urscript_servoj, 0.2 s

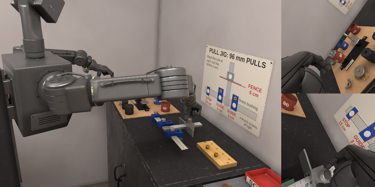R joints 100 37 -117 82 76 -41 42, 646 -174 89, -1 -2 -100, 97 25 -2, 19, tips 13 17 104, 13 62 105, 6 37 62, -8 34 55, -18 33 50. L joints 99 90 -104 118 61 -37 18, 513 379 161, 32 12 -94, -90 36 -26, 53, tips 12 -6 104, 20 -72 105, 5 -72 106, -8 -34 56, -18 -33 50. Torso joints 768. Base. Camera -132 -866 561, 55 77 -33, 81 -58 2
servoj([1.7439, 0.6377, -2.0394, 1.4374, 1.3222, -0.7091, 0.7345]) # right
rq_move(193) # right
set_thumb([0.013, 0.017, 0.104]) # right
set_index([0.013, 0.062, 0.105]) # right
set_middle([0.006, 0.037, 0.062]) # right
set_ring([-0.008, 0.034, 0.055]) # right
set_little([-0.018, 0.033, 0.050]) # right
servoj([1.7343, 1.5642, -1.8098, 2.0590, 1.0680, -0.6493, 0.3128]) # left
rq_move(86) # left
set_thumb([0.012, -0.006, 0.104]) # left
set_index([0.020, -0.072, 0.105]) # left
set_middle([0.005, -0.072, 0.106]) # left
set_ring([-0.008, -0.034, 0.056]) # left
set_little([-0.018, -0.033, 0.050]) # left
set_torso([0.768])
set_base([0.000, 0.000, 0.0000])

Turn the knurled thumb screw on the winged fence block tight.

servoj([1.6293, 0.6786, -1.8726, 1.3017, 1.7485, -0.6822, -0.1111]) # right
set_thumb([0.012, 0.017, 0.104]) # right
set_index([0.012, 0.062, 0.105]) # right
set_little([-0.017, 0.033, 0.049]) # right
servoj([1.7342, 1.5633, -1.8099, 2.0583, 1.0683, -0.6498, 0.3131]) # left
set_base([0.000, 0.000, -0.0001])
